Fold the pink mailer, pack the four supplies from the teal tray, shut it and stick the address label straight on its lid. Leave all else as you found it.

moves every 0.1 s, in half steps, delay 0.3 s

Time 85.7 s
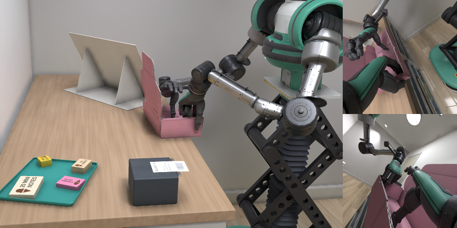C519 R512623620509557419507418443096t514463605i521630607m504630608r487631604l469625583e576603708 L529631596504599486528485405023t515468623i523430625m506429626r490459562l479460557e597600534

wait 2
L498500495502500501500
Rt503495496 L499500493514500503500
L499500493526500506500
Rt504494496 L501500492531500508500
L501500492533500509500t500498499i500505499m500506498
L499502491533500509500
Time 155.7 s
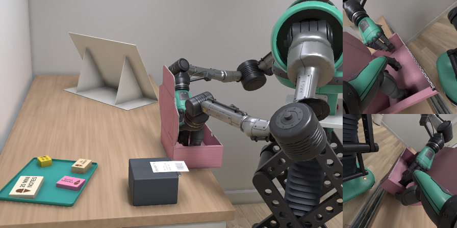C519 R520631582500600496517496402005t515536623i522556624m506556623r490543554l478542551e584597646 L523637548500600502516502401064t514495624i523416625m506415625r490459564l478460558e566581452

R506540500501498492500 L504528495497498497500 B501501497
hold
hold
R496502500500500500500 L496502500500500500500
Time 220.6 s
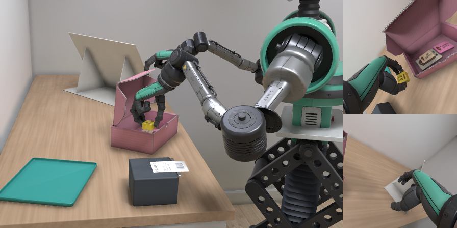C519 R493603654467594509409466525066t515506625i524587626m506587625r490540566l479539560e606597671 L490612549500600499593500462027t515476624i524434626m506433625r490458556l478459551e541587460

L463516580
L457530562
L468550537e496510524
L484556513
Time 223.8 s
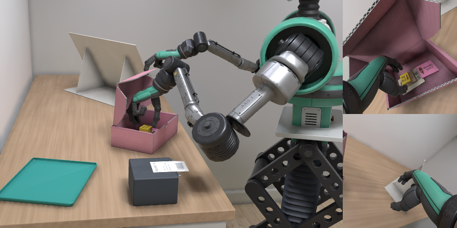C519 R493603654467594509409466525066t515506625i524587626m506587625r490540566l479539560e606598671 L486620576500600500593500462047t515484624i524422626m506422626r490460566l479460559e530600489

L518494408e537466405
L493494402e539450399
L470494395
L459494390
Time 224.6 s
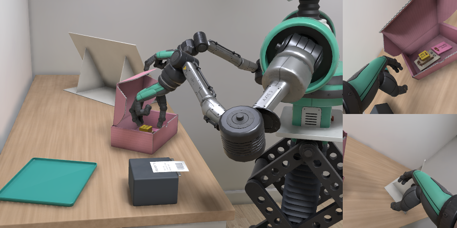C519 R493603654467594509409466525066t515506625i524587626m506587625r490540566l479539560e606598671 L488613545500600500593500462047t515484624i524422626m506422626r490460566l479460559e542585459

L397470462507534509500
L396472468507534509500
L430482480505522509500
L473492493
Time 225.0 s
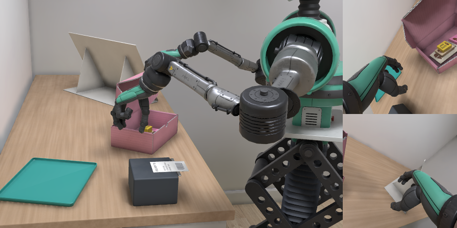C519 R493603654467594509409466525066t515506625i524587626m506587625r490540566l479539560e606597671 L475610530498600501588503453047t515484624i524422626m506422626r490460566l479460559e547572450

L498498499
hold
hold
hold
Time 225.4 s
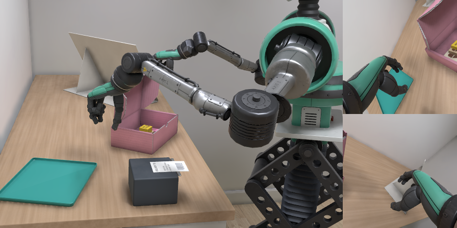C519 R493603654467594509409466525066t515506625i524587626m506587625r490540566l479539560e606598671 L460606526493600505579508440047t515484624i524422626m506422626r490460566l479460559e544575453

R489494468487478499500i500498500m500497500 L493490532516518493500
R481488436474456500500t500506500i500496500m500495500 L488478566532536489500
R474482420467444502500t500510500i500496500 L482472586544546488500
R474484420467442502500i500496500m500495500 L482474586546546488500
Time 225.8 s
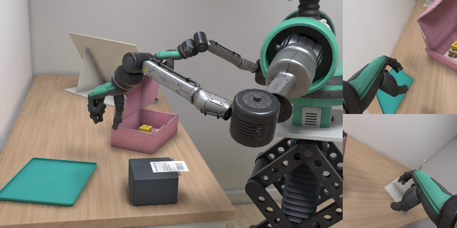C519 R493603654467594509409466525066t515506625i524587626m506587625r490540566l479539560e606597671 L460606526493600505579509440047t515484624i524422626m506422626r490460566l479460559e544575453

R474482420465442501500t500502500i500495500m500495500 L482474586546544488500
R474484416465444501500t500502500i500495500 L487476585541542489500
R469486407471454503500t500507499m500496499r500500499l500501499 L502484585529530492500
R468490405480468502500t500500499m500499500r500501500l500501500 L516490578515516495500
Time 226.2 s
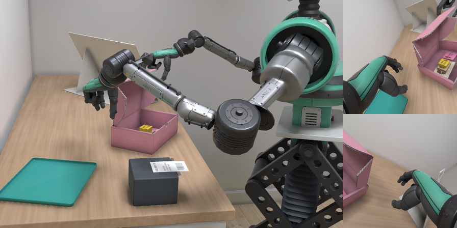C519 R489600639469593480405468500053t515514625i524583626m506582625r490540566l479539560e602596671 L458601542506595531561521424047t515484624i524422626m506422626r490460566l479460559e535585464

R477492434488484502500t500500499 L517496548
R492496471497494501500t500497500r500500501l501500501 L510498517502502501500
hold
R502500501500500500500
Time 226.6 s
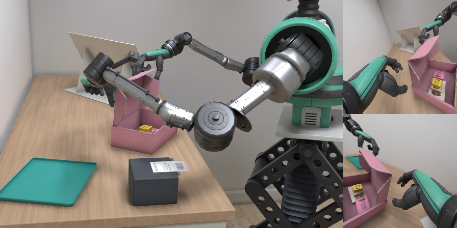C519 R483597620479586454409465476044t515519624i524578626m506577625r490540566l478539559e591597665 L458597559520586547546534418047t515484624i524422626m506422626r490460566l479460559e528590479

R501500503
L498500499
R503500493 L505500504
R506500479499500502500 L519500512
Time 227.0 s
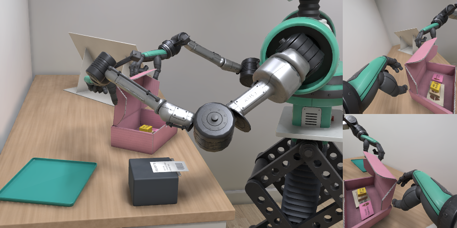C519 R482596616480586452410464474047t515516624i524578626m506578625r490540567l479539560e589598663 L459597562520586548545535418047t515484624i524422626m506422626r490460566l479460559e527591480

R506500470 L527500520502500501500
R500500468 L525500523
R496500468 L520500525
R493500469 L516500528
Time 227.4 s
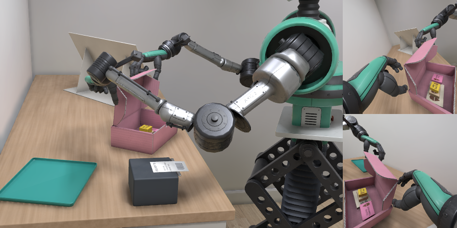C519 R482596615479585452410464475047t515516624i524578626m506578625r490540567l479539560e589598663 L460597563520586548545535418047t515484624i524422626m506422626r490460566l479460559e528591480

R497500475498500504500 L515502521504502502500
R505502483498498510500 L518504509507504505500
R521510485501494513500t501502500 L527510498509506510500
R534518481507488516500 L537518489507510516500
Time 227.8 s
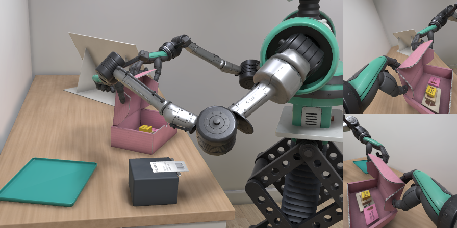C519 R482597609479585452410464474048t514515624i524578626m506578625r490540567l479539560e587599661 L465597568520585548545536418048t515485624i524422626m506422626r490460566l479460559e529593480

R541528478511488515500 L545528486505512519500t501498500
R543536479513490516500t502501500 L545534486502510520500
R541542480512494518500t502501500 L542542487502506520500t501498500
R535546482510498517500 L538546487505502519500i499501499
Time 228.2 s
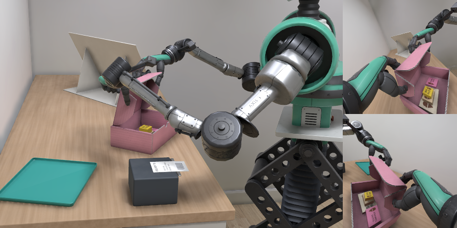C519 R485598605474584452415457470048t514515624i524578626m506578625r490540567l479539560e591602661 L470599568516584552539543418048t515485624i524422626m506422626r490460566l479460559e533596477

R532550485507500520500 L533550488510502519500e556524473
R529552488505498526500 L526554489515502521500e561530484
R521544491502498522500 L519544490515502517500
R510524497 L509524495i501500501
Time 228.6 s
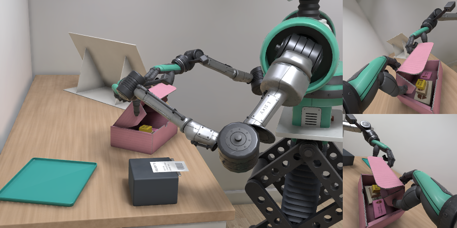C519 R493606601466584458422450463047t515516624i524578626m506578625r490540567l479539560e601606662 L478606565506584553529549418047t515484624i524422625m506422626r490460566l479460559e543600471

hold
R497502501500500500500t502500501 L499500502500500500500
hold
R500502500
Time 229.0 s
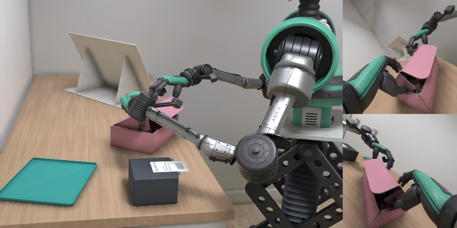C519 R497614600455579459430440462047t515516624i524579626m506578625r490540567l479539560e610609661 L481614563498580560522559422047t514484624i523422625m506422626r490460566l479460559e552605469

Ri500498499
L500500500
R500498504502502496500t502500500 L495496496498500499500t502499501
R502494512502504494500t502500499 L489494489497498497500
R502490516500506494500 L486492486495496496500i499500500
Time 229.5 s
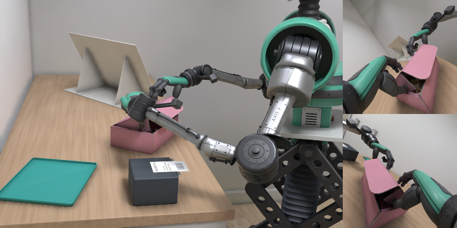C519 R496614600455579459430440461048t515516625i524578625m506578625r490540567l479539560e611609661 L481614563497580560522559422047t515484624i524423626m506422626r490460566l479460559e552605469

R502492516500506494500i499497500 L487488484492494494500t501501500i500498500m500498500
Rt500501500 L490468487482484491500t499507500i500492500m500493500
R500498504501502498500i499496500 L492446488472470484500t499508499
L493432491468462483500
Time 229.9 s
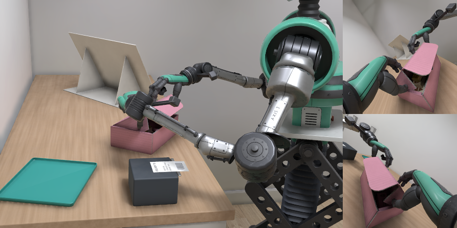C519 R497613602457581461427443463048t516515624i524579625m506578625r490540567l479539560e611608662 L479613561498581558524557421046t516483625i524422626m506422626r490460566l479460559e551604468

Rt499501500i500496500 L495432491466460482500i500499500
L497436497466460482500
L500444500467460480500
Ri500496500 L508456512467458480500
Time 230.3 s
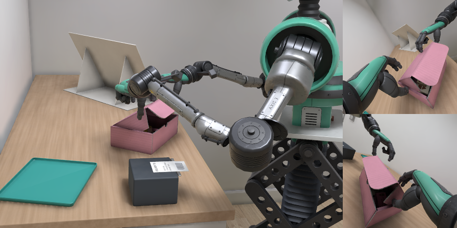C519 R497612603457582462425444464048t516516624i523579625m506578625r490540567l479539560e611608662 L478603558497591542545538419061t515491624i524414626m506415626r490460566l479460559e546593462

Rt499501500 L518470525467458480500
L527484539467460480500
L534496549467460480500
L539504553466460482500
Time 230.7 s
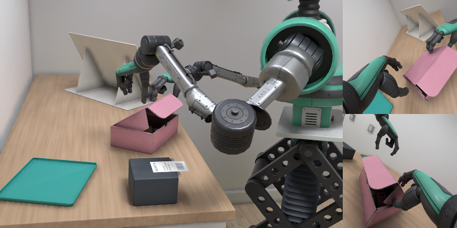C519 R497612603457582462425444464048t516516624i524578625m506578625r490540567l479539560e611608662 L479594558502598519570512430061t515491624i524415626m506415626r490460566l479460559e535584464

Ri499496500 L539510557468462483500e445484598
L542528571477474488500e458486587
L543544580487488495500e476500574
L530548558496496498500
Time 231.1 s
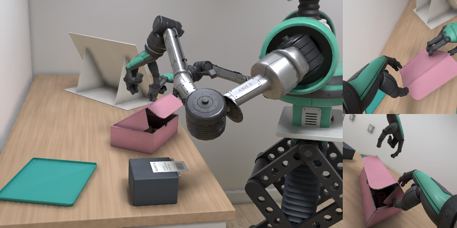C519 R497612603457582462425444464048t515516624i524578625m506578625r490540567l479539560e611608662 L486593567513599499587488452061t515491624i524415626m506415626r490460566l479460559e522583481

R498498506503498499500t500498500i500498500m500503500 L512538524
R483486536508488490500t500492500i500505500m500508500 L502532501
R464474567515476480500t500486500i500513500m500513500 L500528496
R451480573514470476500t500482500i499520499m500517500 L498518499
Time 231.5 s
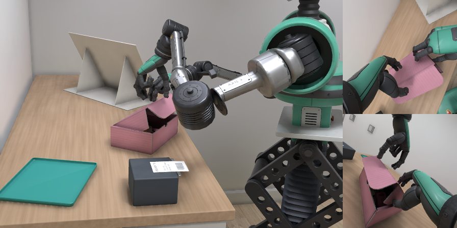C519 R497612603457582462425444464047t515516624i524578626m506578625r490540567l479539560e611608662 L493601580517598492590481461061t515491624i524415626m506415626r490460566l479460559e517583496

R446502558514470476500t500482500i500518500m500518500
R434528540517470475500t500484498i500513499m500516499 L500504500
R425542530520468473500i500507499
R433552511516472476500i500504499m500504500
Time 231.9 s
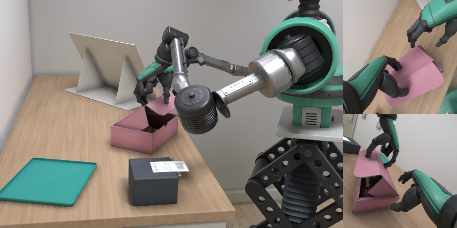C519 R490610615474590464426457448079t515500625i523594626m506594626r490540567l479539560e600600667 L493605580517598492590481461062t515493624i524415626m506415625r490460566l479460559e518585495

R448560494511480483500 Lt500498501m500501500
R469570470508490490500
R486578449 Lt500497501
R497558455 Lt500496500m500502500
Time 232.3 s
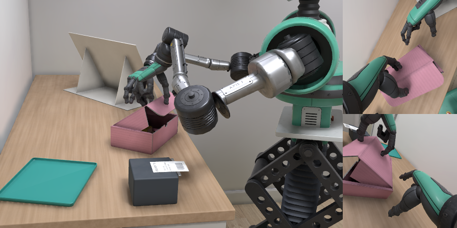C519 R478619619497596471434476429096t515488623i523604625m506606625r490540567l479539560e578592660 L493606580517598492590481461063t515493624i524415626m507415625r490460566l479460559e518585495

R500528478 Lt500492499i499502499m500504499r500500498l500500499
Lr500500497l500500498
Li500502500
Lt500493500i500503501m500506500r500500498l501500498
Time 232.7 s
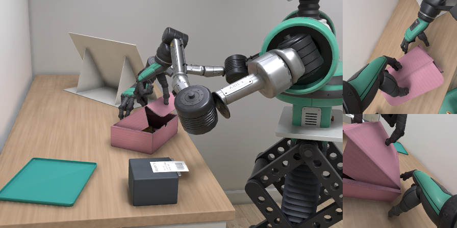C519 R475631611500596474435480427096t515488623i523606624m506606626r490540567l479539560e571593651 L493606580517598492590481461062t515492625i524415626m507414625r490460566l479460559e518585495

Li500504500r500499498l501500498
Lr500500497l500499498
Lm500506500l500500498
Lt500495500i500501500r500499497l500499498
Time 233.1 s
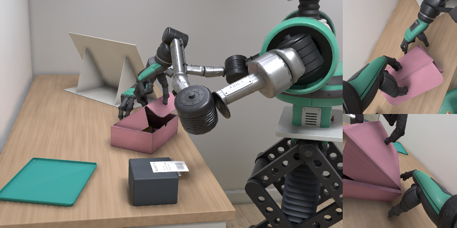C519 R475631611500596474435480427096t515488623i523606624m506606626r490540567l479539560e572593651 L493606580517598492590481461056t515488624i523418626m507416625r490460563l479460557e518585495

Lt500497499m500505499
Lr500499500l501500500
Lt500498500m500504500r500500502l500501501
Li500499500l500501502
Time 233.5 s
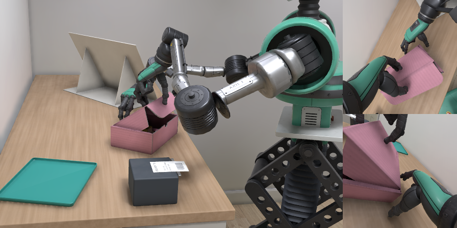C519 R475631611500596474435480427096t515488623i523606624m506606626r490540567l479539560e572593651 L493606580517598492590481461054t515488625i523420625m507417626r490459560l479460554e518585495

Lt500499500r499500502l500501502
Lr499501502l500500502
hold
Lr500500502l500500501
Ll501500501
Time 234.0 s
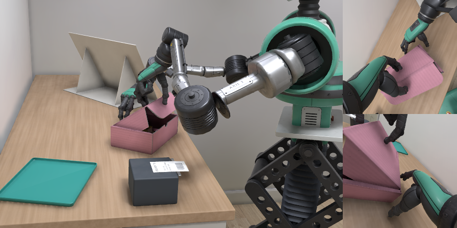C519 R475631611500596474435480427096t515488623i523606624m506606626r490540567l479539560e572593651 L493606580517598492590481461054t515488625i523419625m507418625r490459561l479460556e518585495

hold
R504500495 Lr500500501
R513500484 Ll500500501
R521500476 L500504500501500503500
R516498481 L496514505505500513500
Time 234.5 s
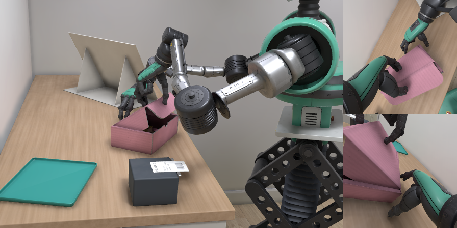C519 R475631611500596474435480427096t515488623i523606624m506606626r490540567l479539560e572593651 L493606580517598492590481461054t515488624i523419625m507418626r490459564l479460558e518585495

L490522509507502520500
L480524511
Ri503500500 L477522510502500505500t501500500i500497500m500495500r500501501l500500501
Lt502498501i500496500m500494500
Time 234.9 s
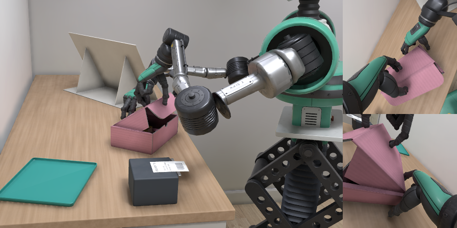C519 R478631608499596474435480427096t515488623i522606624m506606626r490540567l479539560e574595652 L493607580514599494591485461055t514490624i523419625m507420625r490459565l479460558e519586494

L495510502504500506500
Ri504500500 L505518498510500519500t503492501r500500501
L514528493515500532500t503490501
L519534490516500539500t503487501
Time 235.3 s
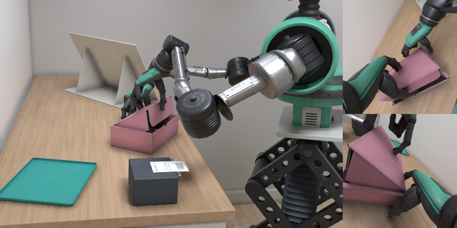C519 R478631608500596474434480427096t515488623i522606624m506606626r490540567l479539560e574595652 L489610582508600495591491460065t513497624i523416625m507417625r490460565l478461559e520587493

L518530492515500537500t503486501
Ri504501500 L510520496511500522500t503485500
Lt503486500
Lt503486500
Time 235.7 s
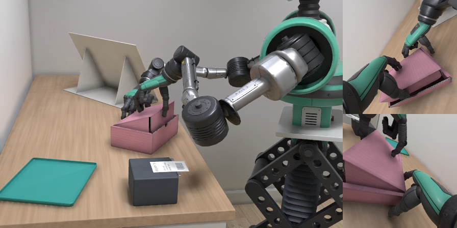C519 R478631608500596474434480427096t515488623i523605624m506606626r490540567l479539560e574595652 L491615581491600503591510460068t514498624i523415625m507415625r490460566l478460559e524590486

Lt503487500
Lt503487500
Lt504487499
Ri504499500 L497500501t504486499
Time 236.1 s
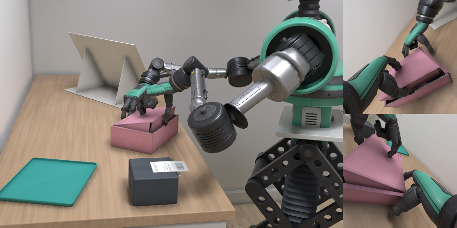C519 R478631608500596473434480428096t515488623i523606624m506606626r490540567l479539560e574595652 L493617580482598508590519460064t514494624i523415625m507415625r490460566l478460559e527592482

L508500497498500495500
L518500492495500487500
L518506492484498465500t503490500
L516516493477498445500t502492500e474492543
